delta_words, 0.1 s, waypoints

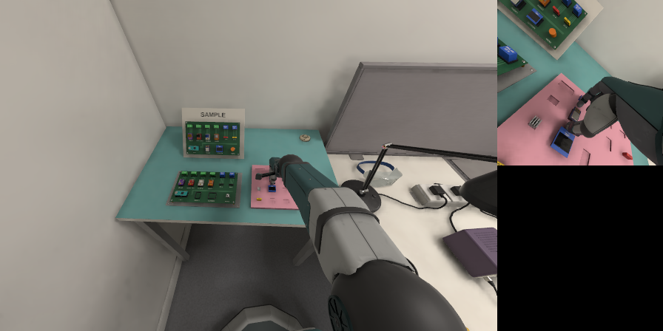R 96 579 432, -5 100 2, 3 -2 100, 23, tips 15 21 125, 15 73 125, 6 44 74. Base. Head 83 49. Camera 605, 0 76 65, 100 0 0

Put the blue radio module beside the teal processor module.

R right 1 down 1 away 1 cw 1 tipleft 1 close 10t500507500i500495500m500500499 B501500500 E500500
